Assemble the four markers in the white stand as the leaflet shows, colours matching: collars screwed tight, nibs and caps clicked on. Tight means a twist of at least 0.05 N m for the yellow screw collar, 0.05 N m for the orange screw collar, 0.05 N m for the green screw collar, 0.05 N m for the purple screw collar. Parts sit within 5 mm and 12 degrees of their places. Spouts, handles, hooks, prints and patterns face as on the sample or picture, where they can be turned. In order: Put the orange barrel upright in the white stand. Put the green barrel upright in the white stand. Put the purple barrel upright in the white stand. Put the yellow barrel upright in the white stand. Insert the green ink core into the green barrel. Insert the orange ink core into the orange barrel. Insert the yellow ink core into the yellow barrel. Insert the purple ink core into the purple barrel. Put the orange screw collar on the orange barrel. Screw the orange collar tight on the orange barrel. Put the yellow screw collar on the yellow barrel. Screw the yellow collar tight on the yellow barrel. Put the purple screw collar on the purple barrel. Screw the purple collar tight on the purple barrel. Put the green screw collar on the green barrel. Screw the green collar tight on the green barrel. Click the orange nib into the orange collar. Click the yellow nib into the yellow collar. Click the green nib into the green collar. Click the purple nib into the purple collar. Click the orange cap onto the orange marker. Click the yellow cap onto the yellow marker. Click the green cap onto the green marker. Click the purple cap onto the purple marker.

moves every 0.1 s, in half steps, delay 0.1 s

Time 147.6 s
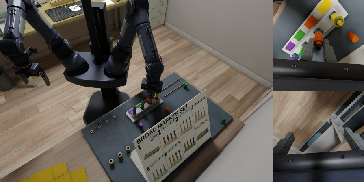C551 R369663394500600500600500491110e352587468 L522690393500600500595500468020e501588455

L499498502500542500500
L499498502500540500500
L499498502500532500500
L499498502500520500500
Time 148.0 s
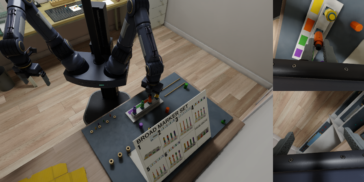C551 R370663394500600500600500491110e352587468 L522690393500600500581500441020e502588455

L501498502500514500500
L501498502500514500500
L499498502500514500500
L499498502500514500500
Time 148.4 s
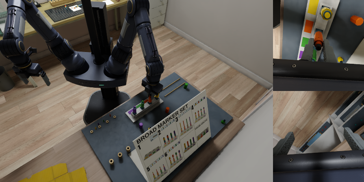C551 R369663394500600500600500491110e352587468 L522690393500600500574500433020e502588455

L499498502500500500500
hold
hold
hold
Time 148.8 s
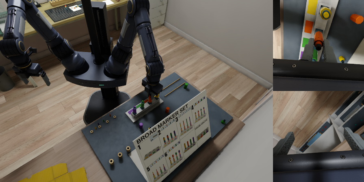C551 R370663394500600500600500491110e352587468 L522690393500600500573500432020e502588455

hold
L501498502500508500500
L501498502500514500500
hold
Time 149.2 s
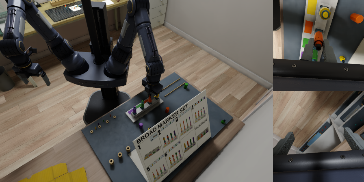C551 R369663394500600500600500491110e352587468 L522690393500600500571500429020e502588455

L499498502500506500500
hold
hold
hold
hold
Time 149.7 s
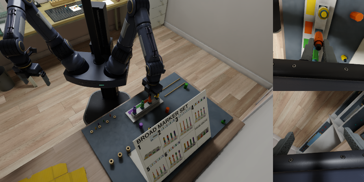C551 R370663394500600500600500491110e352587468 L522690393500600500568500427020e502588455

hold
L497498503
L497498503500500500500
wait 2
L499498502500508500500
L499498502500514500500
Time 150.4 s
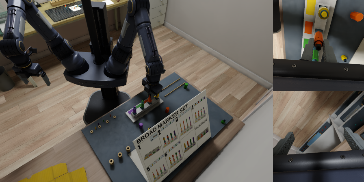C551 R370663394500600500600500491110e352587468 L522690393500600500568500427020e502588456

L499498502500512500500
hold
hold
L497498503500502500511
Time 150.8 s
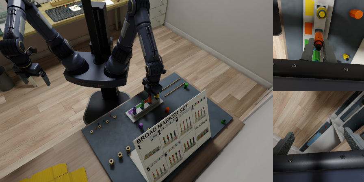C551 R370663394500600500600500491110e352587468 L522690393500600500564500423020e502588456

hold
hold
hold
L500494500
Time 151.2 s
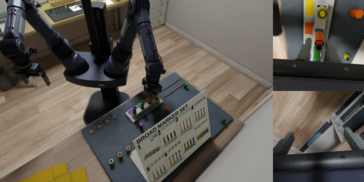C551 R369663394500600500600500491110e352587468 L522690394500600500563500422031e502588456

L500476500
L500454500500496500500
L500440494498476501500
L499442484500452500500
